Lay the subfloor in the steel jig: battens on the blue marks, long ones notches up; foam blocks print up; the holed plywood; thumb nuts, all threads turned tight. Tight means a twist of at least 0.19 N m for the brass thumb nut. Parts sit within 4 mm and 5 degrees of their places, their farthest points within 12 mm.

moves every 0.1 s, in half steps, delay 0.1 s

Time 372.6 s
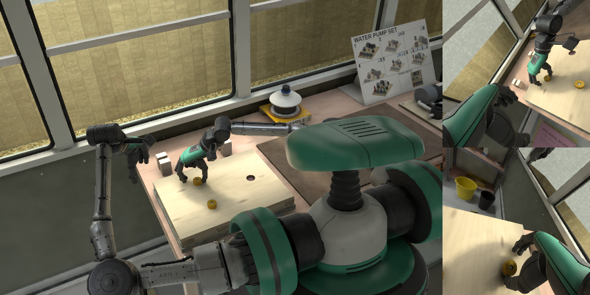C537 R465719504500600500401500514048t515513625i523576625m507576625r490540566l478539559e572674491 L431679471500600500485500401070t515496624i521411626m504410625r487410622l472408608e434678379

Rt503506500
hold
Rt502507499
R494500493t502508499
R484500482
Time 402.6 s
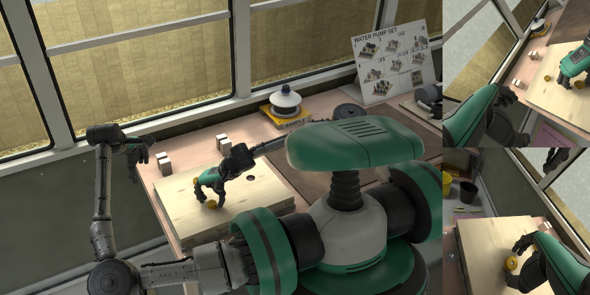C537 R480719476500600500411500545044t515517624i523576625m506576625r490540566l479539560e582665495 L431679471500600500485500401070t515496624i521411626m504410625r487410622l472408608e434678379

R500504500500444500500e524516512
R502504501500428500500
R501504502500422500500
R500504500498420501500i501500500
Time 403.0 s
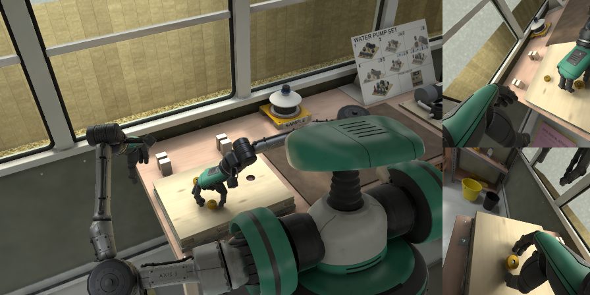C537 R481719476500600501400500505044t515517624i523576625m506576625r490540566l479539560e586669497 L431679471500600500485500401070t515496624i521411626m504410625r487410622l472408608e434677379

R499504498498426501500t499502500i501497500m500498500
R499502498500452500500t500508500i500492500m500492500
R500502500500478500500t499511500i500488500m500488500
Rt499511500i500488500m500488500e500498500
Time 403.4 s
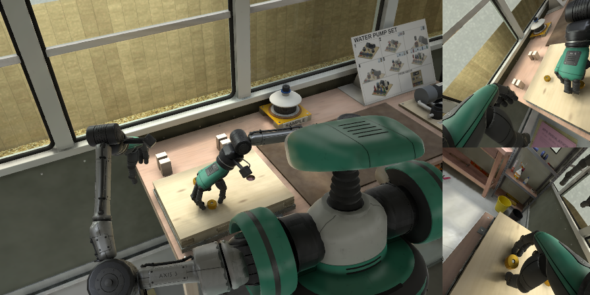C537 R480719476500600500405500470028t515524624i524568626m506567625r490540566l479539560e585675497 L431679471500600500485500401070t515496624i521411626m504410625r487410622l472408608e434678379

Rt500510500i500494500m500495500
Rt500499500i500498500m500498500
Rt501515496i498490497m499494497r500500499l500500499
Rt503529489i497482494m499486494r500500497l500500497
R502504499500506500500t504538483i497478492m499483492
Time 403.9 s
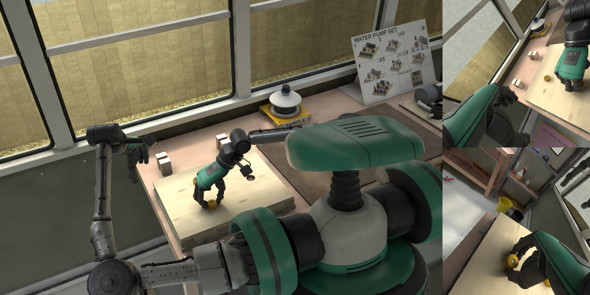C537 R481719476500600500405500470022t515527624i524565626m506562624r490540565l479539559e585674497 L431679471500600500485500401070t515496624i521411626m504410625r487410622l472408608e434678379

R502504499500538500500t505538482i497478491m500486493r500500497l501500497
R502504499499566498500t505539482i496476491m500484493r500500497l501501497
R499504498500556500500t506536484i495477492m499485494
R499504498t508533486i495479492m498485493r500500497l500500498
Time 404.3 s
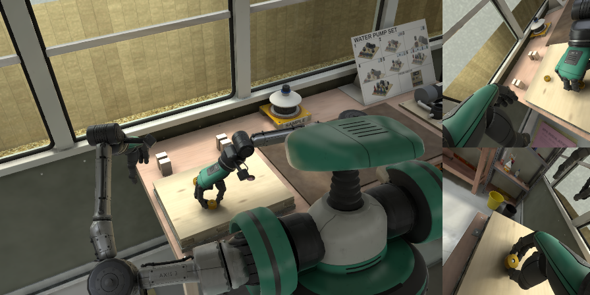C537 R481719476500600500400500498018t511529624i525564625m507561624r490540561l479540555e587669498 L431679471500600500485500401070t515496624i521411626m504410625r487410622l472408608e434678379

Rt510527490i497485494m498489495r500500497l500500498
R501504502501502498500t512519494i498489496m500494497l500500498
Rt512511497i498493498m501498499r500501497l500501498
Rt512514497i497491498m501497499l500501498
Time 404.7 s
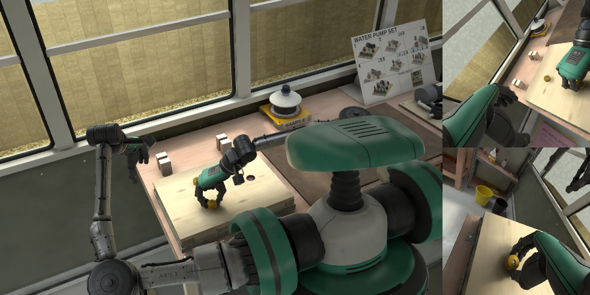C537 R481719476499600500400499504019t510528623i525563625m506560624r490541558l479540552e586668497 L431679471500600500485500401070t515496624i521411626m504410625r487410622l472408608e434678379

Rt512518495i497489497m500494498
R501504502499510498500t512526491i497485495m500490496r499501499l500501499
R501504502499526498500t512525492m500491497
R500504500499530498500t513525492r499502499
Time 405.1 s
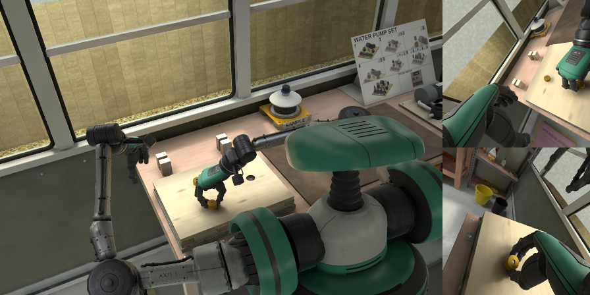C537 R481719476500600500400500507018t510528624i525563625m506560624r490542556l478541551e586668497 L431679471500600500485500401070t515496624i521411626m504410625r487410622l472408608e434678379

R500504500500520500500t513523493i496486496m499493497
Rt514522493i496487496
Rt515521493
Rm500494498
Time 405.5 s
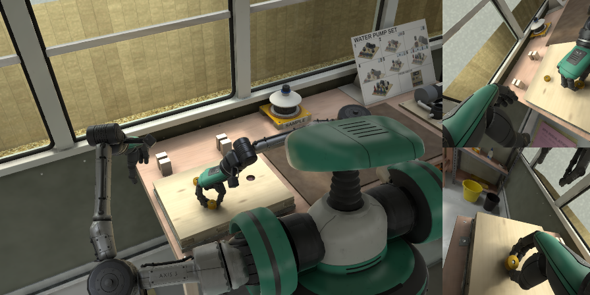C537 R481719476499600500402499518018t510528624i525563626m506560624r490543556l478542551e586667497 L431679471500600500485500401070t515496624i521411626m504410625r487410622l472408608e434678379

R500504500501506498500t515521494
R500506500499526498500
R502506499499546498500e480478489
R502506499499540498500t514519495i497488496m500495498
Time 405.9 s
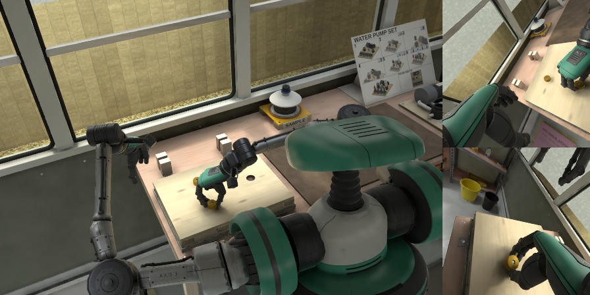C537 R481719476499600499405499532019t510528624i525563626m506560625r490543556l478542551e584665496 L431679471500600500485500401070t515496624i521411626m504410625r487410622l472408608e434677379

hold
Rt514516496i497489497m500497499
Ri497489496m500498499
Rt514516495
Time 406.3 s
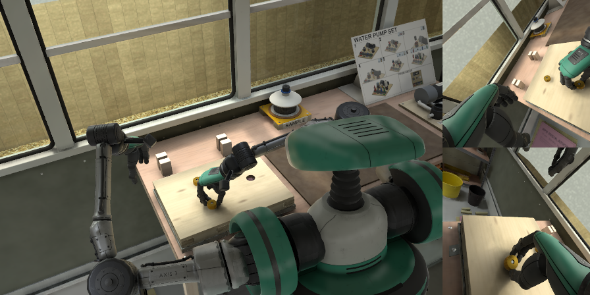C537 R481719476499600500408499539018t510528624i524563626m506558624r490543556l478542551e584664496 L431679471500600500485500401070t515496624i521411626m504410625r487410622l472408608e434677379

R499506496499512498500t514517495
R498506494499528498500t514518495i498488496m499497499
R498506494499532498500t515521493i497487495m499496498
R498506494502520499500t516521493i497486495
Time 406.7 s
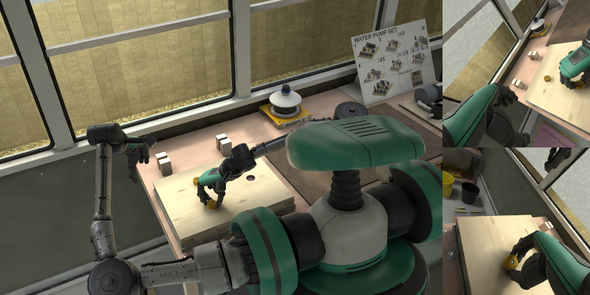C537 R481719476500600500414500551016t509529623i524562625m505557624r490543556l478542551e581663495 L432678471500600500485500401070t515496624i521411626m504410625r487410622l472408608e434677379

hold
R498504494499504498500t518522493
Rt518523492
hold
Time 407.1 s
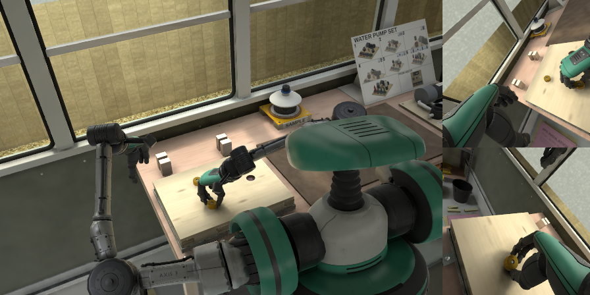C537 R481719477500600500416500554015t508529623i524562625m505557623r490543556l478542551e581663494 L431679471500600500485500401070t515496624i521411626m504410625r487410622l472408608e434677379

Rt514517496i498489497
Rt505506499i499496499m500499500
Rt500499500i500501500m500501500
Rt500499500m500502500
Rt502498500i500503500m500502500
R499504496500500500500t502498500i500503500m500503500
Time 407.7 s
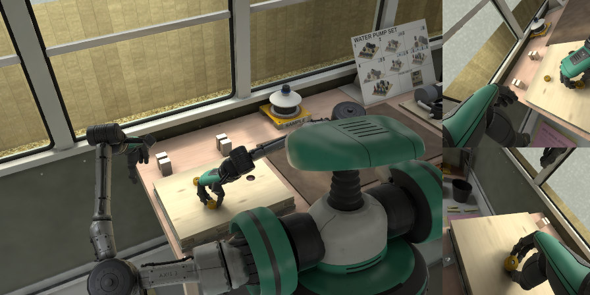C537 R481719476500600500416500554018t506528623i524563625m505559624r490543556l478542551e581663494 L431679471500600500485500401070t515496624i521411626m504410625r487410622l472408608e434677379

Rt504494500i500507500m500508500r500499501l500499501
Rt508492501i500510501m500513501r500499502
Rt510492502i500511501m501510502r500498506l501498505
Rt511493502i500510501r500499504l501499504
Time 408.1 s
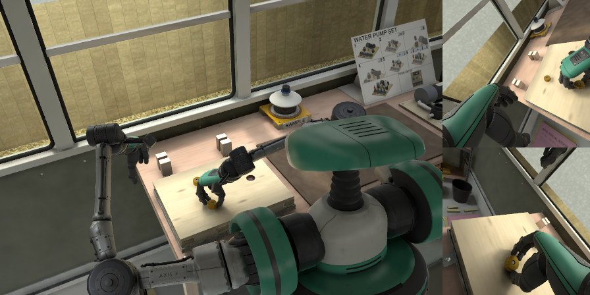C537 R481719476500600500416500554031t510523623i523569625m505569624r490542557l478541552e581663494 L431679471500600500485500401070t515496624i521411626m504410625r487410622l472408608e434677379

R499504498500496500500t509495502
R501506498500470500500t507497501i500504500r500498503l501499503
R501506498500442500500t503500500i501500500r500499505l500499504
R502506499500426500500t499504500i500499500m500499500e532520516
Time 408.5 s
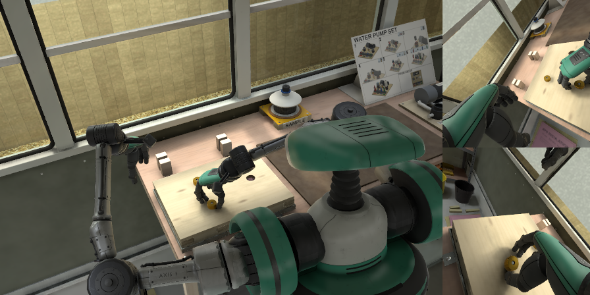C537 R481719476500600500410500543040t518520625i523578625m506571625r490540562l479539557e583665496 L431679471500600500485500401070t515496624i521411626m504410625r487410622l472408608e434677379

R500504500500424500500t496509499i500496500m500497499r500501501l500501501
R501504502500424500500t497516497i499492499m500494498r500501498l501501498
R499504502501428502500t499524493i499487498m500489496r500500497
R499504502499450502500t502535486i499482496m499484494r500500497l501500497
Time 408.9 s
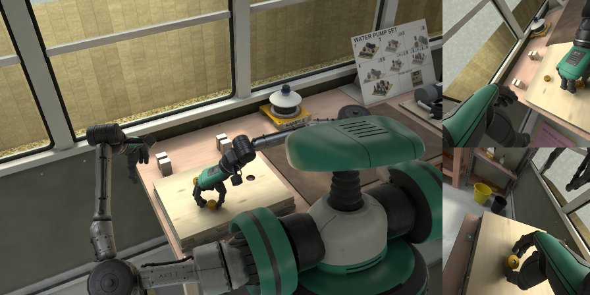C537 R481719476501600500401501487025t518528624i523570625m506565623r490540563l479540557e586670497 L431678471500600500485500401070t515496624i521411626m504410625r487410622l472408608e434678379

R497502503501484502500t502538482i499483495m499484493r500500497
R496502501500532500500t501539481i498482495m499482493r500500497l500500498
R496502499500566500500i498482494r500500497l500500498
R496502499500556500500t501539480i497482494l500501498e496462495
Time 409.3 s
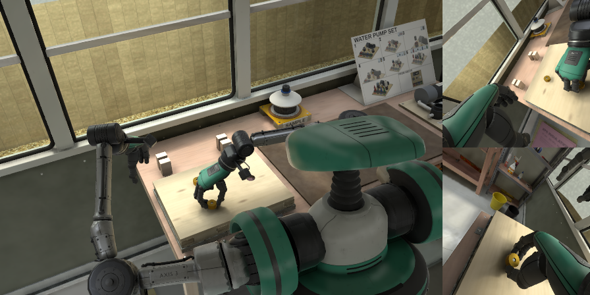C537 R481719476500600500400500493019t518530623i524567624m505562623r490540560l479540555e587669497 L432678471500600500485500401070t515496624i521411626m504410625r487410622l472408608e434678379

Rr500501497l500501498
R495504504500506500500t508540479l500501498
hold
Rt509539480i498485495r500501499l500501498
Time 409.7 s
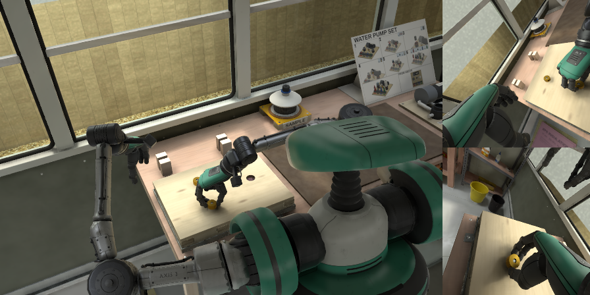C537 R481719475500600500401500510019t513530623i523566624m504562624r490541557l478541552e586666497 L432678470500600500485500401070t515496624i521411626m504410625r487410622l472408608e434677379

R495504504500526500500e491510498
R496504501499568498500t509538481r500501499e474504491
R494504502500580500500t510537482m501485493r500501499
R495504504501552502500
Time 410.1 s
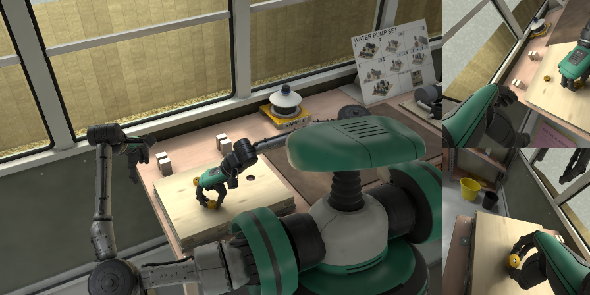C537 R481719475500600500409500542018t508530623i525565624m505563624r490542556l478542551e583666496 L431678470500600500485500401070t515496624i521411626m504410625r487410622l472408608e434677379

Rt516536483i497488496
Rt518535484i497489496m500485493
Rt519534484r499501500
Rt515526490i498491497m499489495
